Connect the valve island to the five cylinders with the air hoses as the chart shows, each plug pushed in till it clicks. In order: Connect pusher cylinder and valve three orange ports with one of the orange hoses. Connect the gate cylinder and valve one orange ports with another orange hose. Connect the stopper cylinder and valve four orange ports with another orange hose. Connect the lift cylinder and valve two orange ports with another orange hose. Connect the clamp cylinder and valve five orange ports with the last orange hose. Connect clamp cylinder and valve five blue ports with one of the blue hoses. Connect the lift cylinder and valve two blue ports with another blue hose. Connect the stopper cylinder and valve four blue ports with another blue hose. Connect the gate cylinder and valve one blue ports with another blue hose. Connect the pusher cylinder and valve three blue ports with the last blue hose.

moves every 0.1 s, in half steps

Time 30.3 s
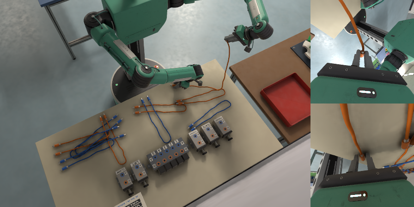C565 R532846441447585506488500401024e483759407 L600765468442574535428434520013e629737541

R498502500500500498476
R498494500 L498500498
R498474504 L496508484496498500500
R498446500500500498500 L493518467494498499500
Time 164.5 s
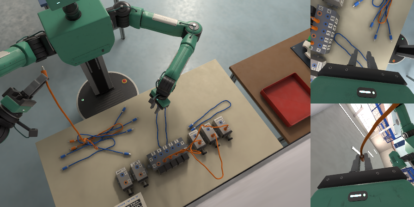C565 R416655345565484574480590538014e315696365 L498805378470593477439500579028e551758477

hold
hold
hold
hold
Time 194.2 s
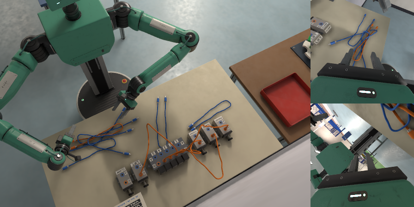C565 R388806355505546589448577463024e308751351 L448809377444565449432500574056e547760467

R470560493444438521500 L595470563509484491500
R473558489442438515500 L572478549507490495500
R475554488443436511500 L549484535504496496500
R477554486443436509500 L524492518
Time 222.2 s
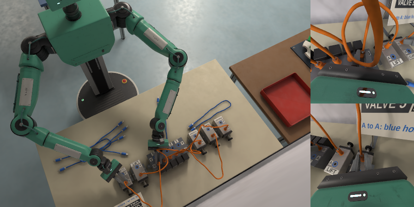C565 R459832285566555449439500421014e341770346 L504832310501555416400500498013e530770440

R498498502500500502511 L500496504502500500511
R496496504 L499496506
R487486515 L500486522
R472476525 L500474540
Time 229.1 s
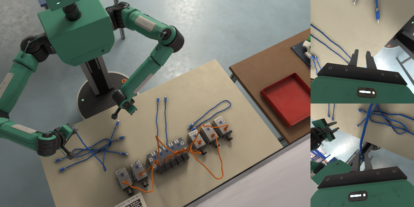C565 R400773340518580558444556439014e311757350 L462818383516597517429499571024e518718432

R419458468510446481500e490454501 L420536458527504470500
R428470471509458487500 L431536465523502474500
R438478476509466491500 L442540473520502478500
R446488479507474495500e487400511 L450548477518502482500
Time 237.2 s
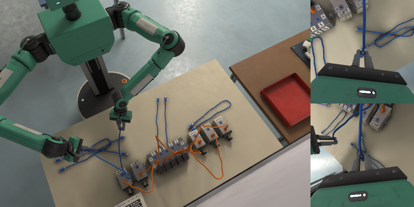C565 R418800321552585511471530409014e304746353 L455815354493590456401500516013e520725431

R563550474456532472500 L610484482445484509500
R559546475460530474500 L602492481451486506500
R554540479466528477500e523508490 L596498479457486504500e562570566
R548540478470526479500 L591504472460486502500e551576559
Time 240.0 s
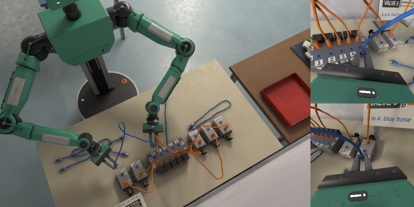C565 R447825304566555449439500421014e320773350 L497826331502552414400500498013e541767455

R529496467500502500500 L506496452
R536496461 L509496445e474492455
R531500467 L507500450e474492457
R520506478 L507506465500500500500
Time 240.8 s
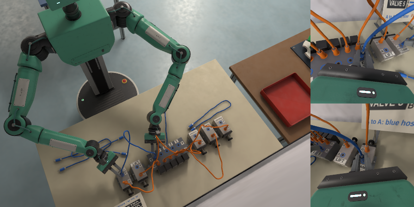C565 R454829295566554448438500421014e331774348 L499830319502551414400500498013e534769446

R498520502e506512503 L500518502
R498516502500500500500e506506501
hold
hold
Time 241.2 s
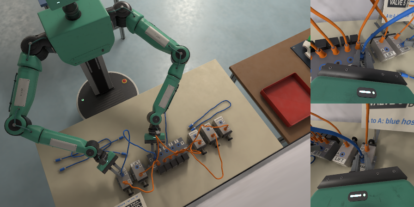C565 R454830295567553448438500421014e331776349 L499831319502551414400500498013e534771446

hold
hold
hold
hold
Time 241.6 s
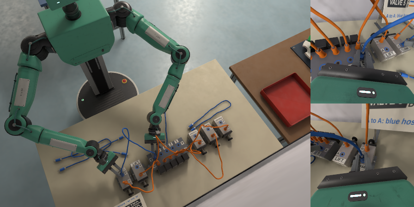C565 R454830295567553448438500421014e331776349 L499831319502551414400500498013e534771446

hold
hold
R498520502504502502500 L500520502504500500500
R498530502504502504500 L500530504506500501500
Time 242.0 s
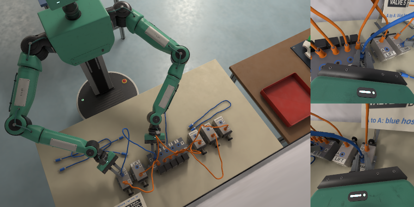C565 R454831295567553448438501422014e331776349 L499832319502551414400500498013e534771446

R496536502 L500536504
R496538502 L500540504
R496532502 L500534504e493502491
hold
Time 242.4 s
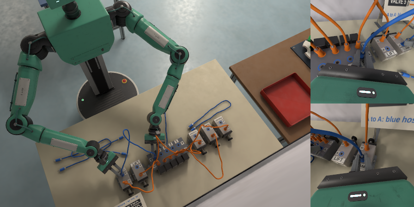C565 R454832295567553447438500422014e331778349 L499833319502550414400500498013e533772445

R496524502 L500526504
R496516502 L500516504
R496506502 L500508504
R496498502 L500500504
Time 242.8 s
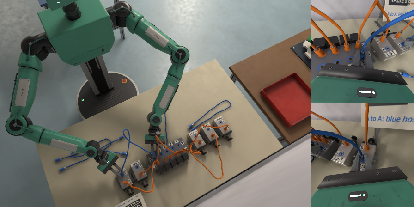C565 R454832295566554448438501422014e331777349 L499833319501552415400500498013e533771445

L500498504
R496496502
hold
hold
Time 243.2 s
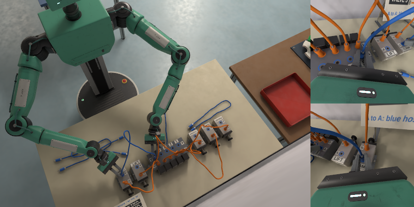C565 R454832295566555449438501422014e331776349 L499833319501553415400499498013e534770445

hold
hold
hold
hold
R496498502500500500511 L500498504500500500511
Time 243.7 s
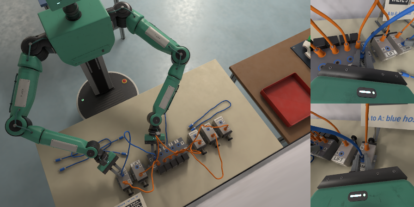C565 R454832295566555449438501422014e331776349 L499833319501553415400500498013e534770445

R496496504 L499498506
R485486513 L498486522
R472474525e472482499 L498474540e520478522
R458462536502504502500 L500460564502502500500
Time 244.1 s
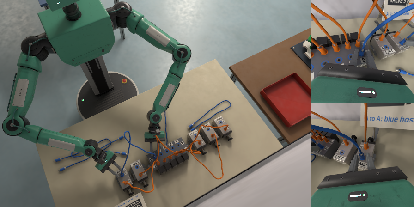C565 R451829298566555449438501422025e327774349 L499831323502553415400500498024e536768448

R452456544507512507500 L500452582506506499500
R452460546519530516500 L503450601516518497500e545410560
R456468546530548523500e505482494 L504452611524532498500e537374558
R466478541532552523500e541466486 L504462603528536497500e522370548
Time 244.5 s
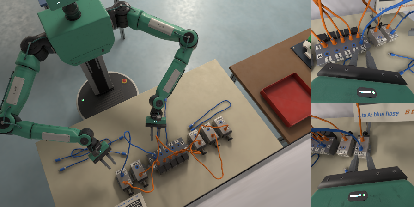C565 R441821306549567444423503436025e322769349 L499820343492561421401501511024e545751461

R477488534530546521500 L504474589526534496500e502370526
R483490529528542519500 L503478579524532496500
R485494529529540515500 L509476575523528492500e477376510
R487492531529540511500 L509474573521526490500e497438534
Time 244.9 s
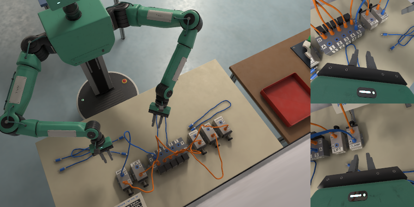C565 R437819313522583449407503464025e331764346 L501815360478574436406501533024e545725467

R491492531527538511500 L505480575521526492500e521504556
R495494536533544509500 L508478589523532492500e537546580
R496496546542554506500 L516474614525536488500e537552598
R499496554546560500500 L520470626523536486500
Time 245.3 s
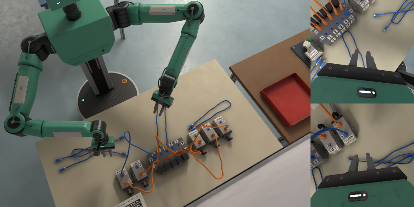C565 R435818321503595468400503497025e340763345 L503811379472585454415500552024e551729484

R503498558549562496500 L520470626521532486500
R505500557549564491500 L516474608515524489500
R511502557546564482500 L513480580509514493500
R517506558542562478500 L508488549506508497500
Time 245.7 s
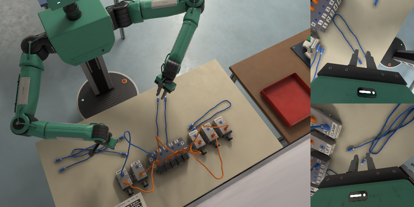C565 R437818333504600502410503543025e342769346 L507806401472591468425501566024e553731503

R519510556541562474500 L502494520
R521518554539562467500
R523526552535562465500
R522538546529554467500 L498498502
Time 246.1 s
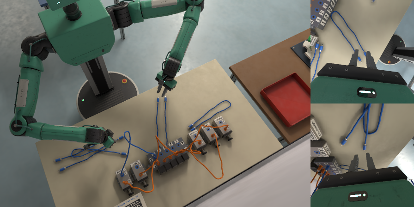C565 R442823345531593522439501579025e333781350 L507805404472591470426500568024e553732505

R519548538521542472500
R512554527512528481500
R507552515
R501538506
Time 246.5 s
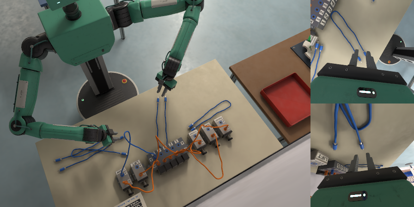C565 R445833350548585523458500591025e327791355 L507805404472591470426500568024e553732505

R500518502
R498502502500500500500
hold
R498498502
hold
R498500502
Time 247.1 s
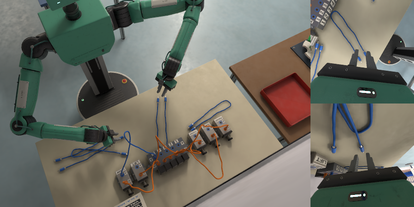C565 R445836350548585523458500591025e327792356 L507805404472591470426500568024e553732505

R500506502500498498500
R502514502500496498500
R504524504500494496500
R504530504500494496500
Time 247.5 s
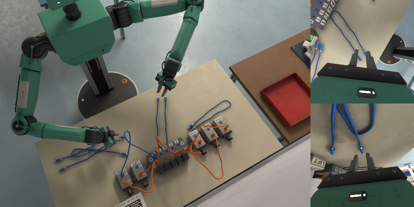C565 R446839351549584524456500590025e327794356 L507805404472591470426500568024e553732505

R504532504502496496500
R502528504e508508503
R502522502
R500514500498498500500
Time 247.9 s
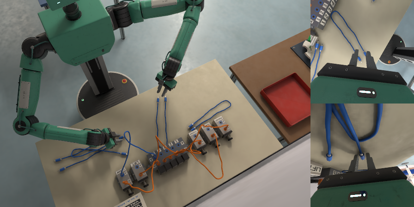C565 R447845351550583526454500589025e328796357 L507805404472591470426500568024e553732505

R498510502
hold
hold
hold
R498502502500502500476
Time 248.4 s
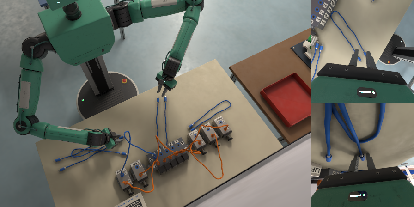C565 R447846351550583526453500588025e328796357 L507805404472591470426500568024e553732505

R496496502
R494476499
R486450497
R466424495
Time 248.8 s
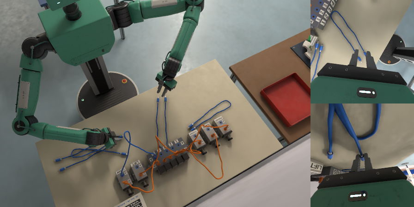C565 R446841351550583526454500589014e327794357 L508805404472591470426500568024e553732505

R442410493498498498500
R423404487491492493500
R409410486483484490500
R403414483477480486500
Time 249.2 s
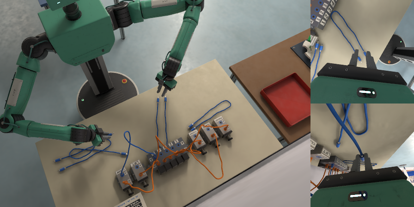C565 R431822348552582523449508586014e311785357 L507805404472591470426500568024e553732505

R401416483474476481500
R403418483472472475500
R407416483473470471500
R413412486473468465500
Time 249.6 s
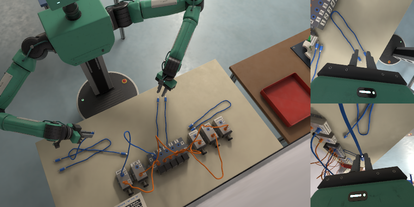C565 R411805344562577517438534570014e289776365 L507805404472591470426500568024e553732505

R421408489473466461500
R430402492478466456500
R442394495482464452500
R454386498489462449500
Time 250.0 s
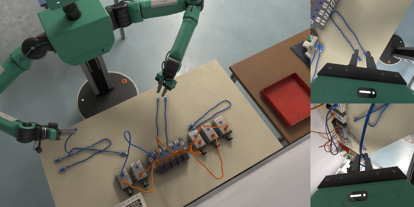C565 R395784342578558524439564546014e273768376 L507805404472591470426500568024e553732505

R462380500495460447500
R470376503503460446500
R473374506509460447500
R475370508515460451500
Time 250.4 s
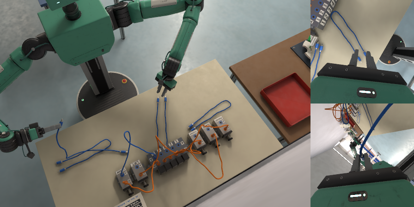C565 R388758342585526547457585531014e273770376 L507805404472591470426500568024e553732505

R473368508520460454500
R467366507522464460500
R459366504521468466500
R454368502519476474500
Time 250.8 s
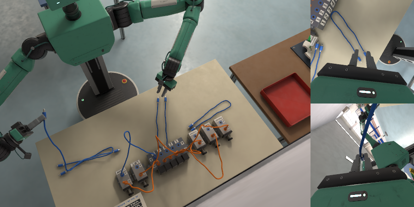C565 R380730343573494569475590535014e284774368 L507805404472591471426500568024e553732505

R452372502514482481500
R458380500507490491500
R468392499
R482414500
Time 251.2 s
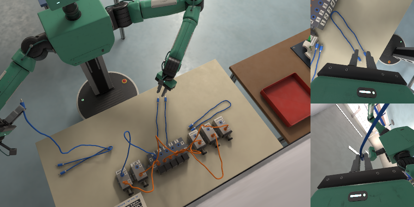C565 R371705343566484574479590538014e289769362 L507805404472591470426500568024e553732505

R492438503
R498468504
hold
R500498502
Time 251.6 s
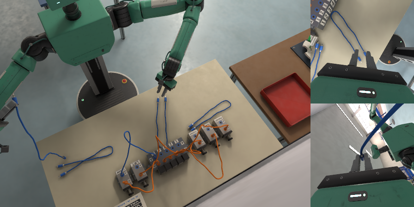C565 R370697343566484574479590538014e291766360 L507805404472591470426500568024e553732505

hold
hold
hold
hold
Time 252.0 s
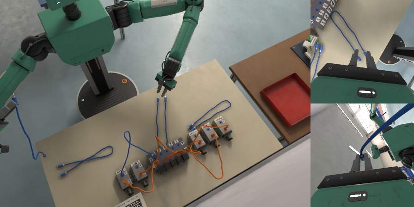C565 R370697342566484574479590539014e292766360 L507805404472591470426500568024e553732505

hold
hold
hold
hold
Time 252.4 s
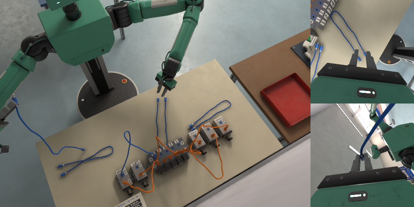C565 R370697342566484574479590539014e292766360 L507805404472591470426500568024e553732505

hold
hold
hold
hold
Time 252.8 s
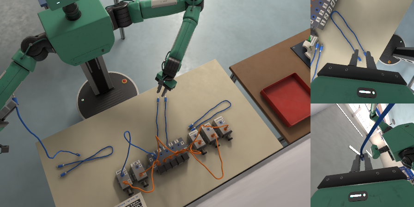C565 R370697342566484574479590539014e292766360 L507805404472591470426500568024e553732505

hold
hold
hold
hold
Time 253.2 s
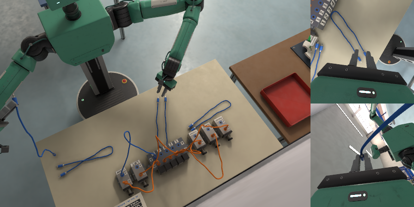C565 R370697342566484574479590539014e292766360 L507805404472591470426500568024e553732505

hold
hold
hold
hold
